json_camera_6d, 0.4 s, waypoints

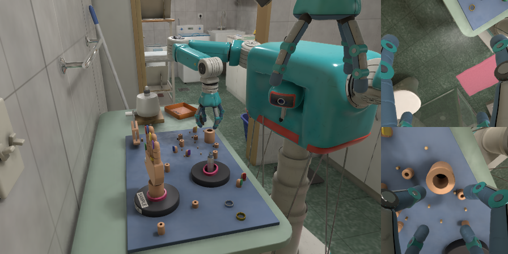R 73 -17 1054, 2 91 41, 44 36 -82, 62, tips 0 -37 123, 38 0 123, 0 38 123, -38 0 123. L 186 -81 407, 2 91 41, -41 -37 83, 126, tips 0 73 123, 73 0 123, 0 -73 123, -73 0 123. Base. Camera 526, -1 -91 -41
{"right": {"position": [0.073, -0.017, 1.054], "rotation": [0.899, -0.193, 0.393, 0.438, 0.362, -0.823], "gripper": 0.062, "thumb": [0.000, -0.037, 0.123], "index": [0.038, 0.000, 0.123], "middle": [0.000, 0.038, 0.123], "ring": [-0.038, 0.000, 0.123]}, "left": {"position": [0.186, -0.081, 0.407], "rotation": [-0.911, 0.183, -0.369, -0.411, -0.371, 0.833], "gripper": 0.126, "thumb": [0.000, 0.073, 0.123], "index": [0.073, 0.000, 0.123], "middle": [0.000, -0.073, 0.123], "ring": [-0.073, 0.000, 0.123]}, "base": [0.000, 0.000, 0.000]}

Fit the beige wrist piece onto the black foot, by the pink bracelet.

{"right": {"position": [0.074, -0.019, 1.072], "rotation": [0.898, -0.195, 0.393, 0.439, 0.365, -0.821], "gripper": 0.062, "thumb": [0.000, -0.037, 0.123], "index": [0.038, 0.000, 0.123], "middle": [0.000, 0.037, 0.124], "ring": [-0.037, 0.000, 0.124]}, "left": {"position": [0.186, -0.081, 0.406], "rotation": [-0.911, 0.182, -0.369, -0.411, -0.371, 0.833], "gripper": 0.126, "thumb": [0.000, 0.073, 0.123], "index": [0.073, 0.000, 0.123], "middle": [0.000, -0.073, 0.123], "ring": [-0.073, 0.000, 0.123]}, "base": [0.000, 0.000, -0.001]}
